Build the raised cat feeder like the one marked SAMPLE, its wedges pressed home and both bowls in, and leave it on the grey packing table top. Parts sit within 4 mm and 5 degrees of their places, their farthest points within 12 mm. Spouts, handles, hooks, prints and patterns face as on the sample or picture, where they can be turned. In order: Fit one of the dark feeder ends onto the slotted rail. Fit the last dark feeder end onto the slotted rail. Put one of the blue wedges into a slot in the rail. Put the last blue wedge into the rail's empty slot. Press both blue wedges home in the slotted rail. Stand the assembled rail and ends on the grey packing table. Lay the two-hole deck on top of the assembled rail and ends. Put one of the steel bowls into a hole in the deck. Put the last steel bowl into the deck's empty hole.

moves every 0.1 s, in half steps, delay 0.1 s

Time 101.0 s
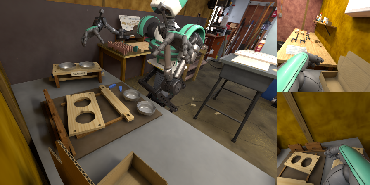C532 R432556474542562434415502448096t515488623i521606624m504606625r487607622l472604602e464560592 L530531367457550425424524560096t515512623i521394624m504394625r487393622l472396602e559594427

hold
L497496501498502499500
L483486505492506499500
L458470515484516498500e507494486
L428454529472528494500e513490475
L399446548462540493500e521486467
L371448572457554490500e526484463
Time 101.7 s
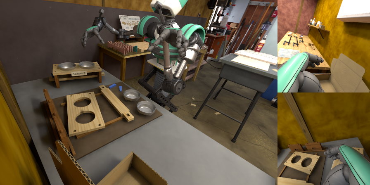C532 R432556474542562434415502448096t515488623i521606624m504606625r487607622l472604602e464560592 L522525370450543425431532565096t515512623i521394624m504394625r487393622l472396602e560592424

L352460601454566487500e533478457
L340486629455574483500e539472452
L342526653461582479500e544470450
L354570666471586474500e548466451
L380614671482586468500e553466454
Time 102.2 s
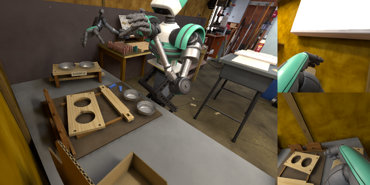C532 R432556474542562434415502448096t515488623i521606624m504606625r487607622l472604602e464560592 L484518397418527449476565572096t515512623i521394624m504394625r487393622l472396602e568586413

L411646666492584463500e556460457
L449668652504576459500e558460459
L483674628513566458500e555460465
L509666603519554460500e552464470
L526648580522544463500e545468476
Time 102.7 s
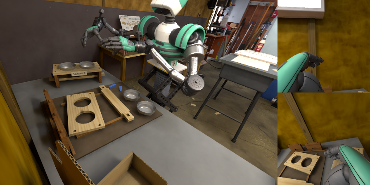C532 R432556474542562434415502448096t515488623i521606624m504606625r487607622l472604602e464560592 L464554437415552505543565563096t515512623i521394624m504394625r487393622l472396602e580578404

L534618559521532467500e537472482
L532584541516522474500e526476486
L523550525510512484500e516484491
L511524510
hold
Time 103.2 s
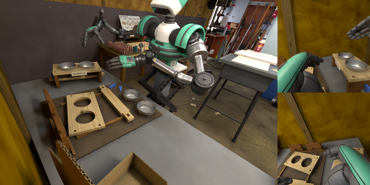C532 R432556474542562434415502448096t515488623i521606624m504606625r487607622l472604602e464560592 L471582452434567533571542557096t515512623i521394624m504394625r487393622l472396602e588572400

R500498500 L500500500501500498500
L500498500
hold
hold
R503496497498502495500
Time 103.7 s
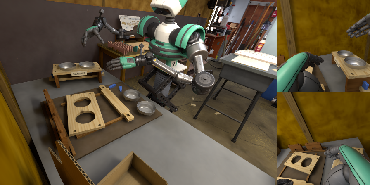C532 R432556474542562434415502448096t515488623i521606624m504606625r487607622l472604602e464560592 L471583452435568534572540557096t515512623i521394624m504394625r487393622l472396602e588572399

R505490491493502485500
R507484486487504472500e497500497
R507476481480506461500e497498497
R508466477474510448500e498500495
R505456474471512434500e497504490
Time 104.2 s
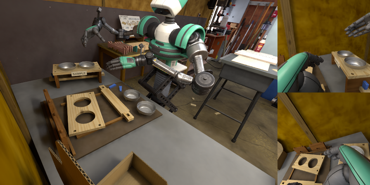C532 R434552472550549428415512449096t515488623i521606624m504606625r487607622l472604602e463560591 L471583452435568534572540557096t515512623i521394624m504394625r487393622l472396602e588572399

R501448473468514420500e495504490
R491440473464514408500e494504487
R479436477462514394500e493506485
R462432482462514384500e493504485
R445436486461512373500e492504482
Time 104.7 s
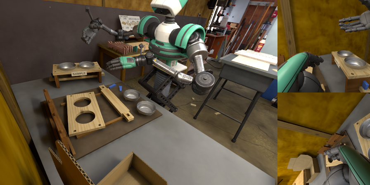C532 R433536465553486417434554448096t515488623i521606624m504606625r487607622l472604602e462561588 L471583452435568534572540557096t515512623i521394624m504394625r487393622l472396602e588572399

R429444491460510364500e490502481
R412456495460508355500e491504479
R400474499460506349500e491504479
R392492503457502344500e491502478
R390516504456500341500e491502478
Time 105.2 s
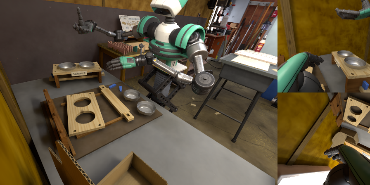C532 R411521463486428432512567427096t515488623i521606624m504606625r487607622l472604602e459562583 L471583452435568534572540557096t515512623i521394624m504394625r487393622l472396602e588572399

R394538504452498340500e491502478
R401558502452498340500
R413574500449498343500
R429582497448498347500
R445590493448500353500
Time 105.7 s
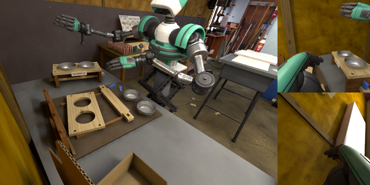C532 R382534465414483453550476417096t515488623i521606624m504606625r487607622l472604602e457562577 L471583452435568534572540557096t515512623i521394624m504394625r487393622l472396602e588572399

R461586490449504360500
R474584488451506367500e492498480
R488578487453510374500e494496483
R494570487457512384500e494496483
R502560488461512396500e495496483
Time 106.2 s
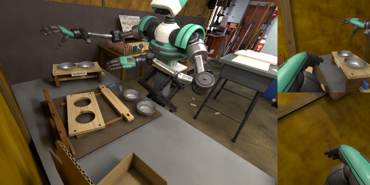C532 R374559462441558444475421444096t515488623i521606624m504606625r487607622l472604602e455562572 L471583452435568534572540557096t515512623i521394624m504394625r487393622l472396602e588572399

R506554489465514408500e495496485
R508544490470514419500e496496488
R508536490476512432500e496498488
R507526492482510444500e497498490
R507518494487508459500e498498493
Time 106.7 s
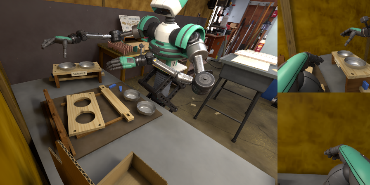C532 R376572459486568428417452471096t515488623i521606624m504606625r487607622l472604602e454561568 L471583452435568534572540557096t515512623i521394624m504394625r487393622l472396602e588572399

R506512496491506473500e500498496
R505506498497504486500
hold
R500500500500500500500
hold
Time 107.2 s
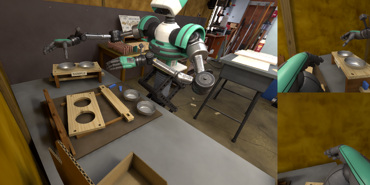C532 R378575457497565424407470478096t515488623i521606624m504606625r487607622l472604602e453560567 L471583452435568534572541557096t515512623i521394624m504394625r487393622l472396602e588572399

hold
hold
B502501507
B506502522
B511504541
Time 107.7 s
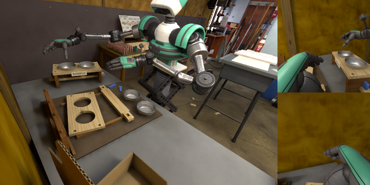C532 R378575455498565424408469476096t515488623i521606624m504606625r487607622l472604602e453560566 L472583451434568533571541558096t515512623i521394624m504394625r487393622l472396602e588572399

B515505557
B518507566
B518507569
B517507565
B514506555
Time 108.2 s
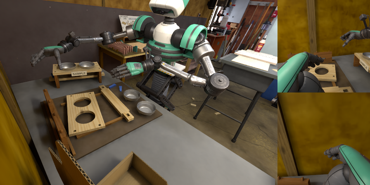C532 R390576411514565425415469458096t515488623i521606624m504606625r487607622l472604602e441560538 L482583426429568519558540571096t515512623i521394624m504394625r487393622l472396602e606572400

B511504540
B506502522
hold
hold
hold
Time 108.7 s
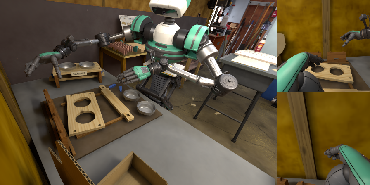C532 R399575391521565427419469450096t515488623i521606624m504606625r487607622l472604602e437560518 L489583415428568512550540576096t515512623i521394624m504394625r487393622l472396602e617572402

R502498501
hold
hold
hold
hold
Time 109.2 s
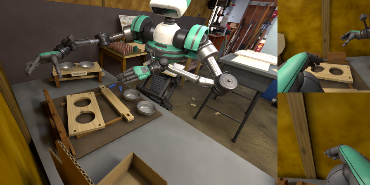C532 R399575391521565427419469450096t515488623i521606624m504606625r487607622l472604602e437560519 L489583415428568512550540576096t515512623i521394624m504394625r487393622l472396602e617572402

R499506497501498496500t500504501i500497501m500496500r500496500l500497502 L496506499500502496500t500497501i500503501m500504500r500504500l500503502
R497516490503494492500t500509501i500491501m500491500r500491500l500493504 L489514494500506489500t500491501i500509501m500510500r500510500l500507504
R494534481507488488500t500510501i500489501m500488500r500488500l500491504 L481526487501512481500t500488501i500511501m500512500r500512500l500509505
R491544473508482484500t500513500i500488500m500488500r500488500l501491504 L475536482501516475500t500488500i500512500m500512500r500512500l501509504
R490550469509480480500t500512500i500489500m500488500r500488500l501492503 L472542479500518470500t500495501i500502500m500501500r500505500l501504502
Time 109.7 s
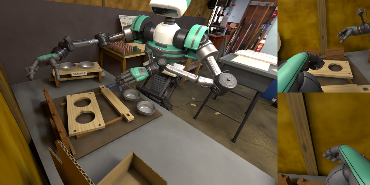C532 R399580389529565430420476444083t515498624i521595626m504596625r488596622l472596606e437560516 L487587414435574516558535573082t515502624i521405626m504405625r488404622l472404606e614570400

R490548469509480480500t500512500i500489500m500488500r500488500l500491502 L469544480501520468500t500480500i500510501m500506500r500504500l500504501
R496538477507484486500t500513500i500489500m500488500r500488500l500487501 L470544478502520467500t500497500i500503500m500503500l500501501
R499524485503490491500t500506500i500493500m500493500r500493500l500492500 L469544480502520467500t500487499i500507500m500505500l500501501
R498510495501496496500t500511499m500498499r500496500l500496500 L468542482499518468500t500507499i500498499m500501500
R498504499t500499500i500498500m500498500r500498500l500498500 L469540485500518470500
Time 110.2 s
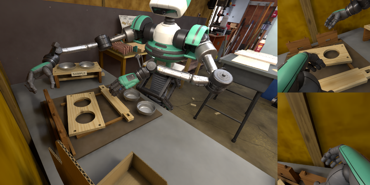C532 R398589383547564439427490433050t515515624i521579626m504579625r488579622l473581609e442560498 L480599409461589526577515562060t515487625i521414626m504411625r488410622l473408608e603564394

Rt500503500i500496500m500496500r500497500l500497500 L477530487500514477500e452480491
Rt501513498i500491499m500495500 L486520491499510485500e468484495
Rt500501500i500498500m500499500 L495508496
Rt500508499i500495499m500497500
Rt499494501i500503500m500500501
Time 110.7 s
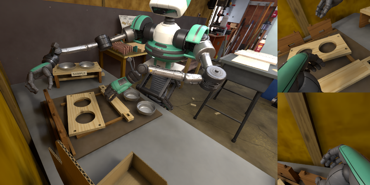C532 R398590383547564439427490433037t516523624i521573625m504576625r488576622l473578609e443560497 L476605407477593528584504555069t515495624i521411625m504411625r488410622l473410609e592560393

Ri500502500 L500500500
Rm500501500
R502506501 L499504502
R504518501 L500512504503500499500
R506536502 L500526504
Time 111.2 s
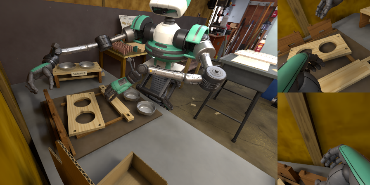C532 R398590383547564439427490433042t515519624i521575625m504575625r488576622l473578609e443560497 L476605407477593528584504555069t515495624i521411625m504411625r488410622l473410609e592561393

R504554501 L501540503
R502558501 L499544502
R502548501 L500536500
R502528501 L500520500
R499512502
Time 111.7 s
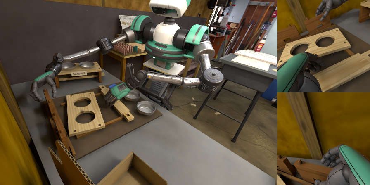C532 R399602384547564439427490433042t515519624i521575625m504575625r488576622l473578609e446564495 L476614407478593529584503555069t515495624i521411625m504411625r488410622l473410609e592564394

R499502502
hold
Rt500505500i500496500m500495500r500495500l500494500 Lt500493500i500506500m500506500r500506500l500504500
Lt500488500i500512500m500511500r500511500l500510500
Rt500505500i500496500m500495500r500495500l500494500 Lt500487500i500513500m500512500r500512500l499509500
Rt500504500i500496500m500495500r500495500l500495500 Lt500489500i500512500m500512500r500512500l499506499
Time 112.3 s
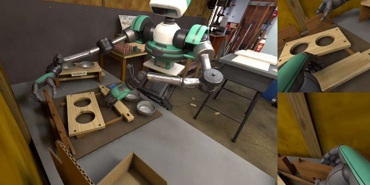C532 R399603384547564439427490433035t515522624i521572625m504572625r488573622l473573609e447565494 L476615407478593529584503555057t515489624i521417625m504417625r488416622l473416611e592565394

Rt500504500i500496500m500495500r500495500l500495500 Lt501491499i500504499m500501499r500504500
Rt500504500i500496500m500495500r500495500l500495500 Lt502474494i500511498m500503498
Rt500504500i500496500m500495500r500495500l500495500 Lt504458486i499519496m500507497r500503499
Rt500504500i500496500m500495500r500495500l500495500 Lt503459486i499522495m500510497r500506499
Rt500504500i500496500m500495500r500495500l500496500 Lt503459486i499527494m500514497l500503500
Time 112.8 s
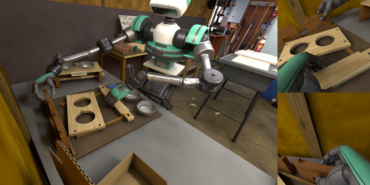C532 R399603384547564439427490433023t515528624i521566625m504564625r488565622l473566609e447565494 L476615407478593529584503555046t516482624i521421625m504421625r487422622l472422610e592565394

Rt500504500i500496500m500495500r500495500l500496500 Ll500504500
Rt500505500i500495500m500495500r500495500l500496500 Lr501507499
Rt500500499i500495500m500499500r500495500l500496500 Lt502458485i500526494
Rt500503499i500499500m500499499r500496500l500496500
Rt502519494i500493497m500495497
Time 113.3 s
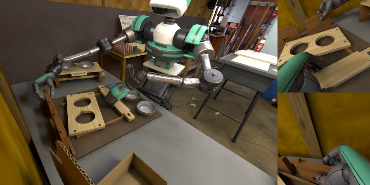C532 R399603384547564439427490433014t515531625i521561626m504559626r488557622l473559609e447565494 L476615408478593529584503555046t516483624i520422625m503423625r487424622l472425610e592565394

Rt504534486i499486494m500491496r500496498 Lt502459485i500525494m501512497
Rt505542478i499479490m501488494r501493497 Lt501460486i500524494
Ri499478490m501487494
Rt504539479i499477490
R500492500 L500492500
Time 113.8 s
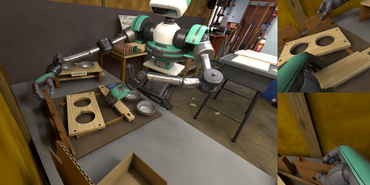C532 R399603384547564439427490433010t516534624i522561625m505558625r488556622l473556609e447565494 L476615407478593529584503555046t516483624i521422625m504423625r488424622l472425610e592565394

R500480500 L500482500t501461487i500523495m500511497
R500462500 L501464498
R500444500t501542477i490481491m500490495 L503448497
R508440501500502500500e476482530 L512444485500498500500t500461487e513472488
R522450499500506500500e473486543 L526458469500492500500e528474489
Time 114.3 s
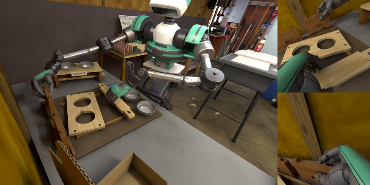C532 R399597384547564439427490433010t518533624i526559625m504557625r488555622l473556609e445563496 L476609407478593529584503555046t516483624i521422625m504423625r488424622l472425610e592563393

R542470501500512500500t501539479i503477490m501489495r500497499e473492556 L539478451500488500500e543480492
R565484498500520500500e478500560 L551492438500484500500e552486498
R579492499501524498500t499537480i503475489m501488494e486508555 L555496431500484500500e557486502
R589494496499524497500e498520540 L555500433500484500500e554488503
R587492496499526497500e509530522 L552498434500484500500e549488505
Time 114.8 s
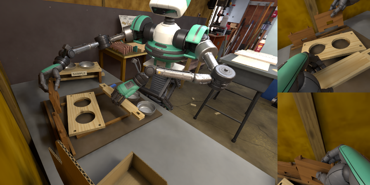C532 R410590383539565434419490443010t519535624i521562626m504558625r488554621l473556609e439562509 L486603395475593527577503563046t516483624i521422625m504423625r488424622l472425610e603558392

R592492493498530499500e518542509 L553500430500482500500e549486505
R600490494498534499500 L561498422500480500500
R611490494498536499500t498537480r501495498 L565500415500478500500
R613490493498538499500 L568498412500478500500
R613490493500538500500e549542443 L568500414500480500500
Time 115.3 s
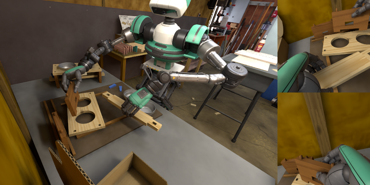C532 R433588382521564426407490466009t518535624i520562625m503557625r488553621l473556609e444573511 L500603376470593522566503575046t516483624i521422625m504423625r488424622l472425610e616554394

R613492493501538498500e553534432 L568498414500480500500
R609492493500536500500t497537480e557526427 L565498417498480499500
R598494494500532500500 L560500424498480499500
R577494494500526500500 L548498439498484499500
R553498496503516499500 L532498459500488500500
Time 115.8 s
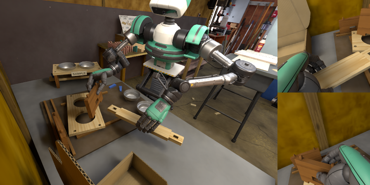C532 R459586380497563422401490496010t518535624i520562625m503557625r488554621l473556609e457581495 L516603355467593517552503585046t515483624i521422625m504423625r488424622l472425610e625551397

R529500498503510499500t496537480 L519498477
R511498500
hold
hold
L499498502
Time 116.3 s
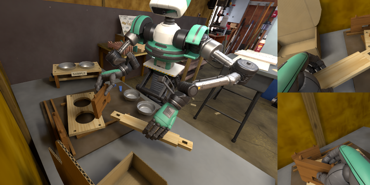C532 R466586379490564424401491505010t517535624i520561625m503558625r488554622l473556609e463582489 L521603348466593515547503588046t515483624i521422625m504423625r488424622l472425610e627550397

hold
Rt495537480
hold
hold
hold
B500500497
